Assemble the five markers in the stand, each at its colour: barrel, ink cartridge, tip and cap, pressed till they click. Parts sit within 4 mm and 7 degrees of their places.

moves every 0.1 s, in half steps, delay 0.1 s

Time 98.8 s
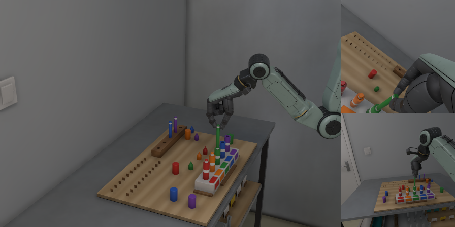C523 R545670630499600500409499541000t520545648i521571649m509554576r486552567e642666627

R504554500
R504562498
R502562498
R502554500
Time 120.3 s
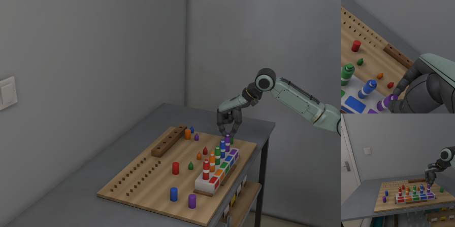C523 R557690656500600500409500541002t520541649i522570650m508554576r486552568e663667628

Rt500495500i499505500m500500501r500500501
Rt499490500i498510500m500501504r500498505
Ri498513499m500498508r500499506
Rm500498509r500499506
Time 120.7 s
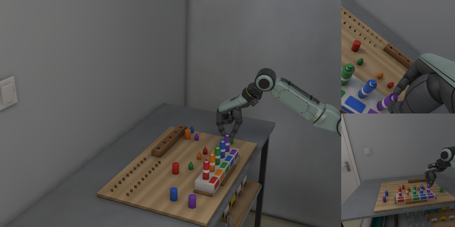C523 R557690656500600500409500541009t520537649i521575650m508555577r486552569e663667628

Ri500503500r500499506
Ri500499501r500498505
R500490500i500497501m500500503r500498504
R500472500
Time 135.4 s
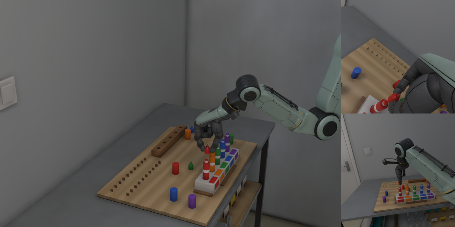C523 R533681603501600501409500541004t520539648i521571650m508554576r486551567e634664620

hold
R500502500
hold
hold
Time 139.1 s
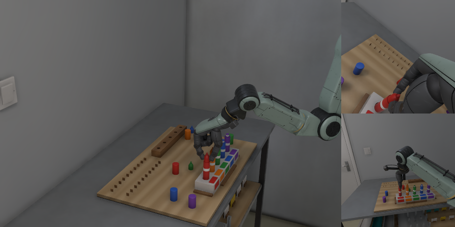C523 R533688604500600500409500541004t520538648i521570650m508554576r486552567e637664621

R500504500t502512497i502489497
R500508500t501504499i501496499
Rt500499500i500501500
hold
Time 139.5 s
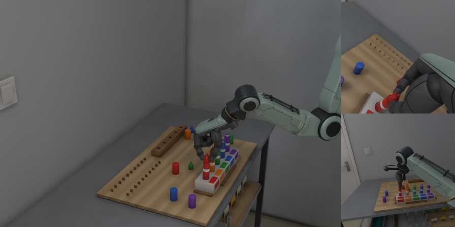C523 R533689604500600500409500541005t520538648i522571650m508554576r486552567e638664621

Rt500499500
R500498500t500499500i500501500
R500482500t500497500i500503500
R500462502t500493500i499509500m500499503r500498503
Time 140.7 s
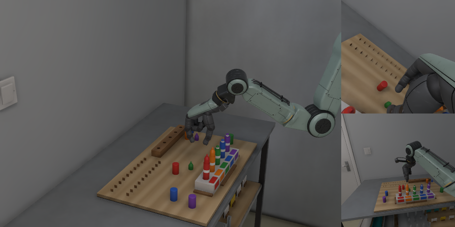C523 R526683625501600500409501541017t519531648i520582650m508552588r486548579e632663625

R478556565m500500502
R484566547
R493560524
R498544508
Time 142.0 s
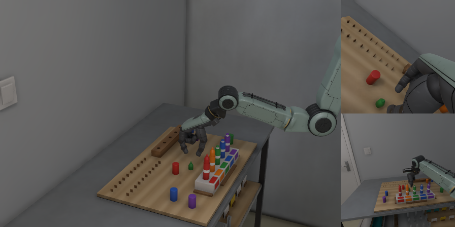C523 R522703638500600500409500541017t519531648i520582650m508552590r486548579e635664629

R498550494500500502500
R500542498
R500528500
R500514500
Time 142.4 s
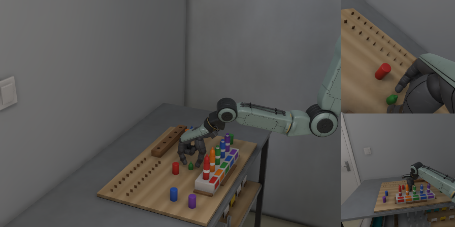C523 R521712636500600500409500541017t519531648i520582650m508552590r486548580e636664629

hold
hold
hold
Rt500503500i500496500
Rt500504500i500494500
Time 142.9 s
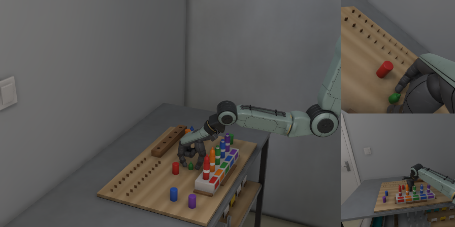C523 R521715636500600500409500541017t519531648i520582650m508552590r486548579e637665629

Rt500504500
Rt500504500i501494500
Rt500503500i501494500
Rt500503500i501494500
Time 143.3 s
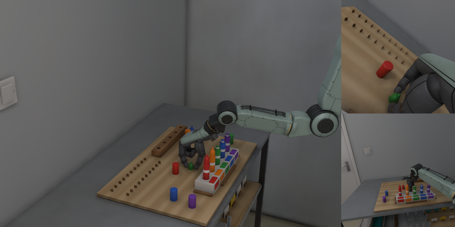C523 R521715636500600500409500541008t520536648i521574650m508552590r486548579e637665629

Rt500504500i501494500
Rt500502500i500497499m500500499
Rt501507498i501493497m500500497r500500498
Rt501512496i501488495m500499496r500500496
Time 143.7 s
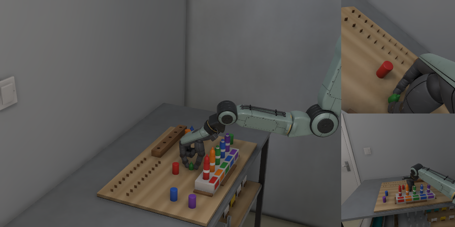C523 R521715636500600500409500541006t520537649i522571651m508552589r486548579e637665629

R500490500t501513496i502488496m500500496
R500472500m500500496r500500496
R502452500m500500496r500500497
R504434500i502488496m500500496r500500497
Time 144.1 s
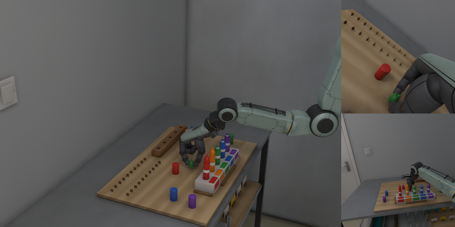C523 R521711636500600500409500541004t519538648i522570650m508552584r486548575e637665629

R512422498m500500496r500501497
R524420493
R540426489t502512497m500500496r500501497
R560434486
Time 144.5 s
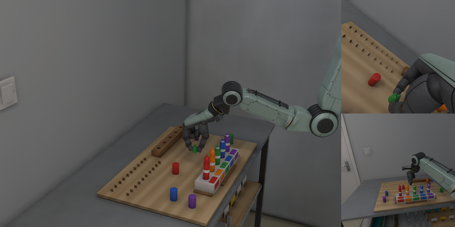C523 R525694635499600500409499541004t519538648i522570650m508552580r486549571e636664629

R571444484m500501497r500501497
R573452481
R563470484
R546492488m500501499r500501499
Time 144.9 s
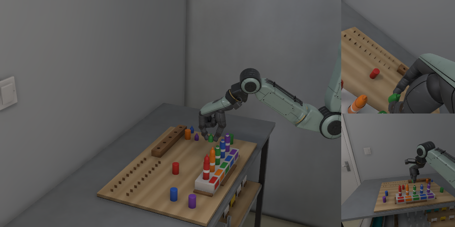C523 R540682631499600500409499541004t519538648i522570650m508553577r486550568e645666628

R526508493
R510514498
R504512500
R502506500500500498500
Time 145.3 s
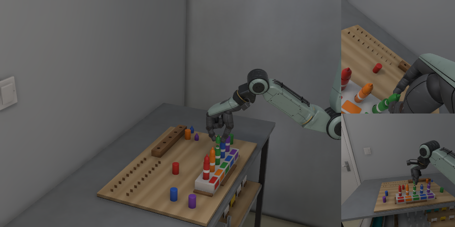C523 R545683630499600500409499541005t519538648i522570650m508554576r486551567e650667628

hold
hold
R498508500
R498516500
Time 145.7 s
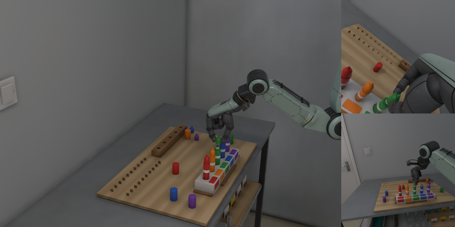C523 R545684630500600500409500541005t519538648i522570650m508554576r486551567e651667628

R498518500
R498514500
hold
hold
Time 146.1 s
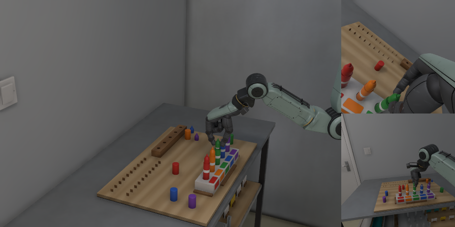C523 R545687630500600500409500541005t519538648i522570650m508554576r486551567e652667628

hold
R500508500t503514496i501486496
R500516500
R502518500t503515496i502486495
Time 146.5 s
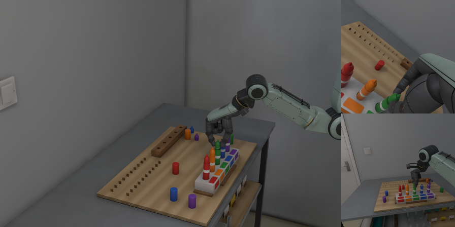C523 R545689630500600500409500541005t520538648i521570650m508554576r486551567e652667628

R502514500
R502514500500500500500
R500510500
R500498500
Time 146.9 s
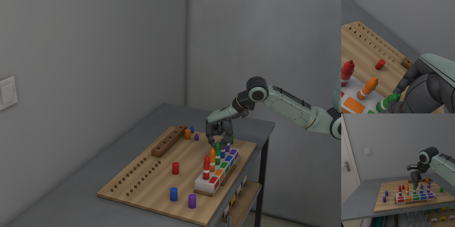C523 R545690630499600500409499541005t520538648i521570650m508554576r486551567e653667628

R500488500
R500488500
hold
hold
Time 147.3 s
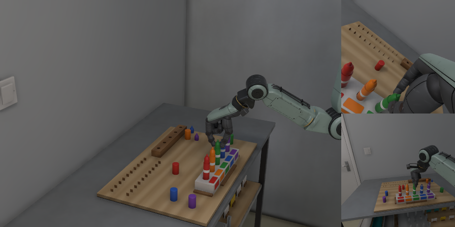C523 R545688630500600500409500541005t520538648i521570650m508554576r486551567e652667628

hold
R500504500t502511497i502490497
R500508500t500504499i500496499
Rt500499500i500501500
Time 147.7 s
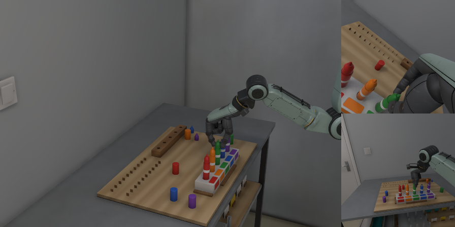C523 R545688630500600500409500541005t520538648i521570650m508554576r486551567e653667628

hold
Rt500499500i500501500
R500496500t500499500
R500482500t500497500i499503500
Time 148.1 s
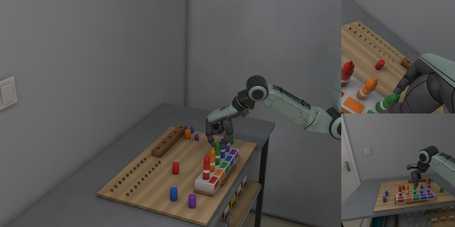C523 R545689630500600500409500541008t520536649i521572650m508554576r486551567e653667628

R500462500t500493500i499509500m500499503r500499503
R498442506500502500500t500494500m500500505r500497507
R495434520500506500500t500497500m500499509r500498509
R488462550500512498500r500498508
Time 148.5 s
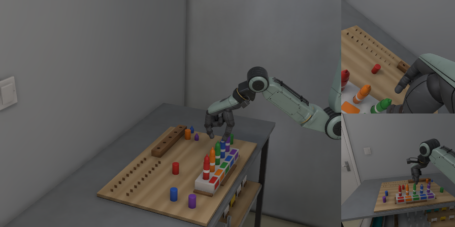C523 R545679631499600500409499542018t520530649i520580650m508553579r486549572e649667628

R483496579500520498500t500501500m500501505r500500505
R479520591500522500500m500500503r500500503
R479526593500524500500m500500503
R481530593502524500500
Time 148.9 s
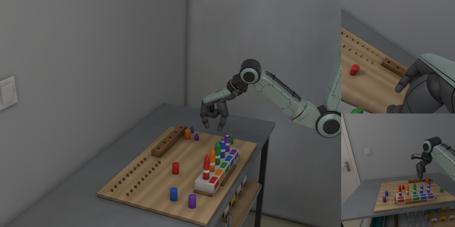C523 R541679648500600499416501555018t520531649i520582650m508553586r486549579e643666630

R479530593502524502500m500500502
R479530593502524502500m500500502
R479530593502524500500
R479530593502524500500
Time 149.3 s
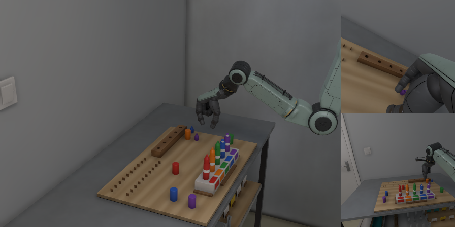C523 R537685669500600499428501569017t520531649i520582650m508553589r486549579e639665633

R479530593502524500500
R479530593502524502500
R479530593502524502500
R479530593502524500500
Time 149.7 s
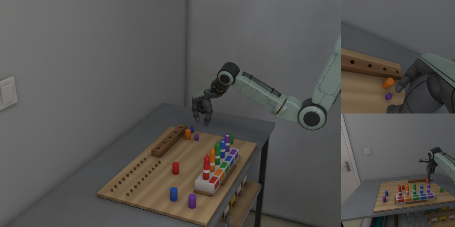C523 R533692689500600499441501581017t520531649i520582650m508553589r486549579e632663639

R479530593502524500500
R481528589502522502500
R483526581502520502500
R486520561502516502500
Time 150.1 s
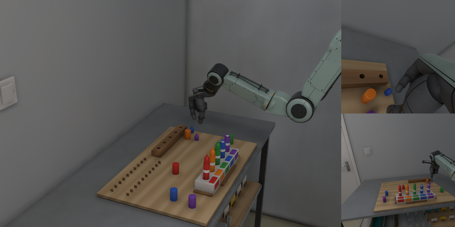C523 R529698709500600499456501590017t520531649i520582650m508553589r486549579e623659646

R489514542502512502500
R493510526502508500500
R497506516502504500500
R498502506
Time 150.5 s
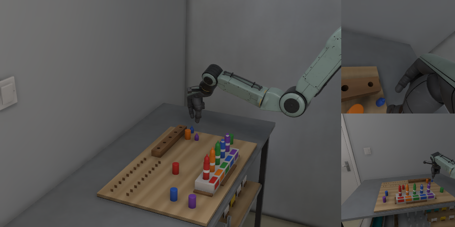C523 R528701718500600499464501593017t520531649i520582650m508553589r486549579e618655651

R498500502
hold
hold
R492518496500502500500
R486538492
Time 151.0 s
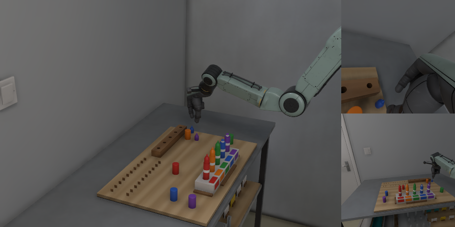C523 R527702719500600500464500593017t520531649i520582650m508553589r486549579e617655652

R490548494
R496550498
R500542498
R500528498
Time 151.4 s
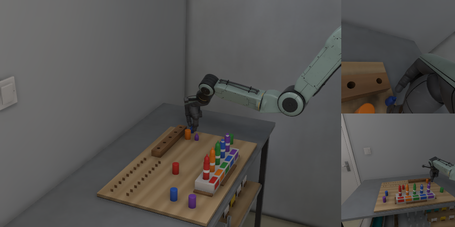C523 R525712718500600500465500594017t520531649i520582650m508553589r486549579e616655651

R500514500
R500504500
hold
hold
Rt500502500i500497500
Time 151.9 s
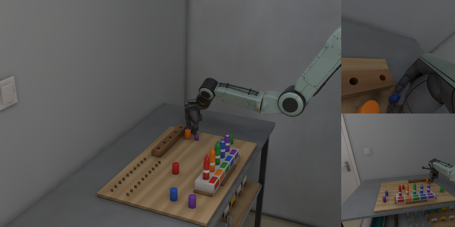C523 R525715718500600500465500594017t520531649i520582650m508553589r486549579e616655651

Rt499505500i500494500
hold
Rt500504500i501494500
Rt500504500i501494500
Rt500504500i501494500
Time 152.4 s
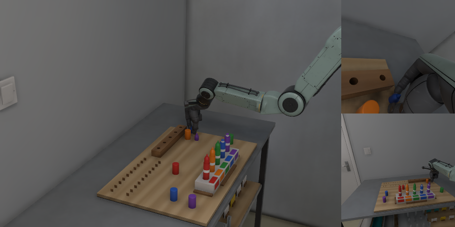C523 R525715718500600500465500594010t519535649i521576650m508553589r486549579e616655651

Rt500504500i500494500
Rt500502499i500496499
Rt501507498i501492497m500500498r500500498
Rt501512496i502488495m500499496r500500496
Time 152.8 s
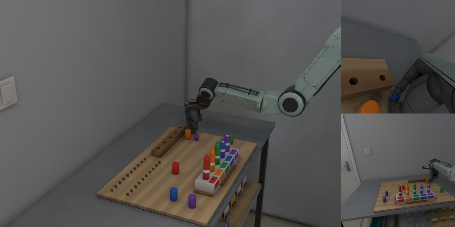C523 R525715718500600500465500594006t519537649i521572651m508553589r486549579e616655651

R500496500t501513496
R500478500t501514496i502488496m500500496r500500497
R502458496m500500496r500500497
R509444476500496500500t501512497m500500496r500500497
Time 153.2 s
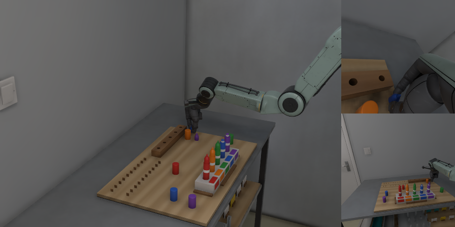C523 R525713718500600500465500594004t519539648i521571650m508552585r486549575e616655651

R518438449500494500500m500500496r500501497
R528446427500492500500t502512497m500500496r500501497
R533462411500492500500
R535470403500490498500m500500497r500501497
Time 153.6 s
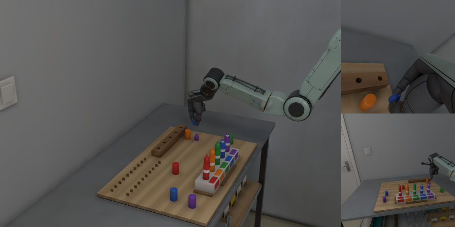C523 R529700708499600500461499592004t519539648i521571650m508552580r486549571e622658646

R535470403498490498500
R535470405498490498500m500501498r500501498
R537470405498490498500
R537470403498490498500
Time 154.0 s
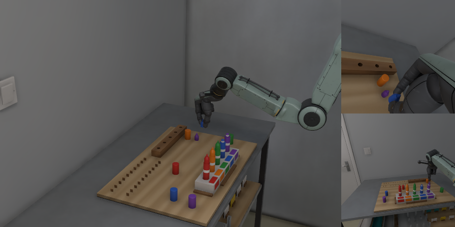C523 R536693686499600501455499589004t520539648i521571650m508553577r486551568e632663637

R535470403498490498500
R535470403498490498500
R535470405500490498500
R535470407498490498500
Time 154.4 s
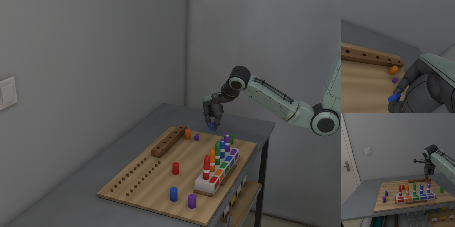C523 R544686665499600501448499585004t520539648i521571650m508553577r486551568e641665631

R533474411498492498500
R526488429498494498500
R516502451498494500500
R509512474
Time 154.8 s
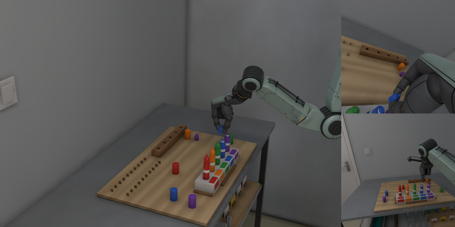C523 R550681646499600501443499582004t520539648i521571650m508553577r486551568e646666628

R504514492
R500510498
hold
hold
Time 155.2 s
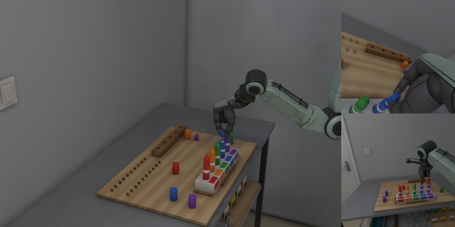C523 R551683643499600500442499581004t520539648i521571650m508553577r486551568e649667628

hold
R500508502
R500516504
R500518502
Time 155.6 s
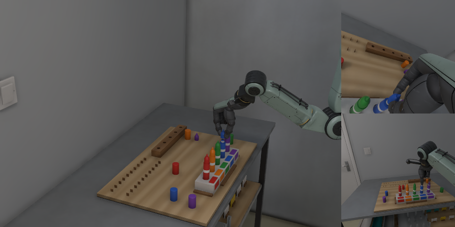C523 R551685643500600500442500581004t520539648i521571650m508553577r486551568e649667628

R500516500
hold
hold
hold
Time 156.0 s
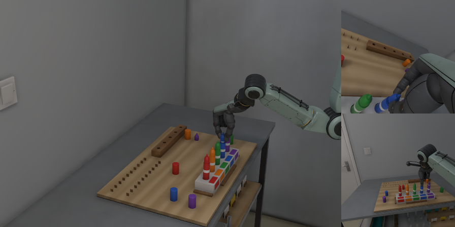C523 R551688643500600500442500581004t520539648i521571650m508553577r486551568e650667628

R500508500t501514496i502486495m500501499r500501499
R500516500t501515496i502485495
R500518500
R500514500t502515496
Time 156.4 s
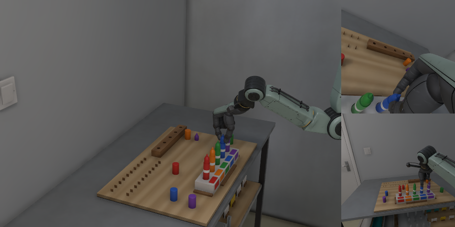C523 R551690643499600500442500581004t519539648i521571650m508554576r486552567e651667628

R502512500
R500508500
R500496500500500498500
R500486500
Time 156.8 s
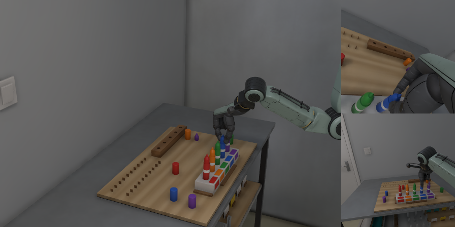C523 R551690643499600500442500581005t519539648i521570650m508554576r486552567e652667628

R500488500
R500494500
hold
hold
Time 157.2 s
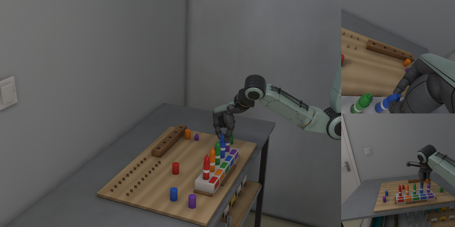C523 R551688643500600500442500581005t519539648i521571650m508554576r486552567e650667628

R500504500t502511497i502489497
R500506500t501504499i501496499
R500506500t500499500i500501500
hold
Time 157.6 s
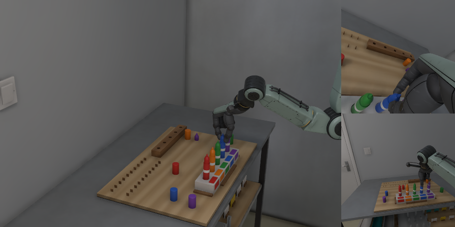C523 R551689643500600500442500581006t520538649i522571650m508554576r486552567e651667628

Rt500499500
R500496500i500501500
R502478500t500497500i500503500
R500458502t500493500i499508500m500498503r500499503
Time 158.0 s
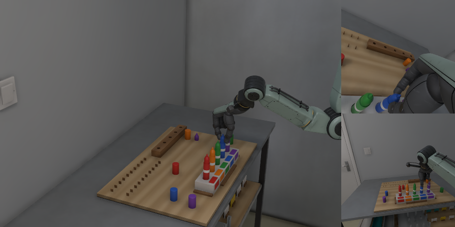C523 R551689643500600500442500581008t519536649i521573650m508554576r486552567e651667628

R496440510i499508500m500499504r500497507
R491436522500502500500t500497500m500499509r500497509
R480472551500508500500m499501506r500498508
R473516577500512498500m500500504r500500505
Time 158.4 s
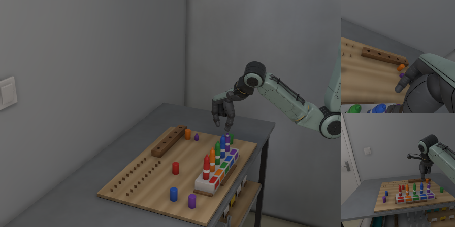C523 R550676647499600500443500582018t519530649i520581650m509553582r486549575e644666628

R469538589500512498500m500500503r500500503
R467542591500512500500m500500503r500500502
R469544591502512502500
R469546589502512502500m500500503
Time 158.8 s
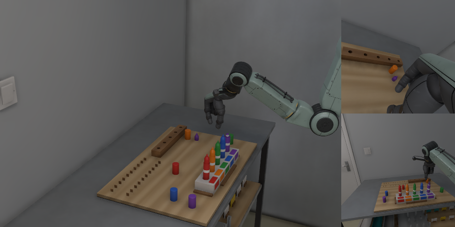C523 R543684666501600499451501587017t519531649i520582650m508553586r486548579e639665631

R469546589502512502500m500500502
R467546589502512502500m500500502
R469544585502512502500
R471540579502510502500
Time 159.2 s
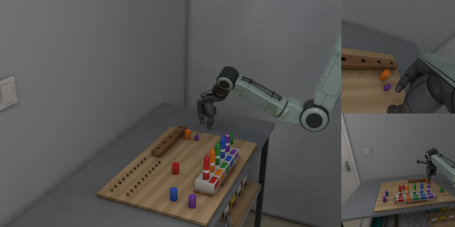C523 R538693684501600499458501591017t519531649i520582650m508553588r486548580e632663636

R478532563502508502500
R486524545502506502500
R491516528502504502500
R495510516
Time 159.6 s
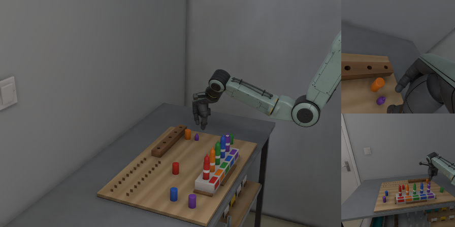C523 R533700698500600499463501593017t519531649i520582650m508553589r486548580e626661642

R496504506
R498500502
hold
hold
R494520496
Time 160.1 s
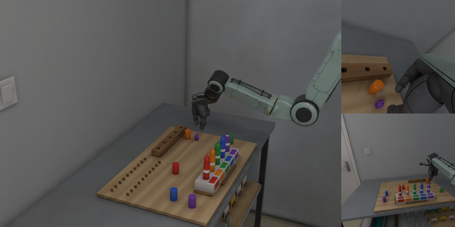C523 R532701700500600500464500593017t519531649i520582650m508553589r486548580e626660642

R488540492
R490548494
R494548496500502500500
R498542498
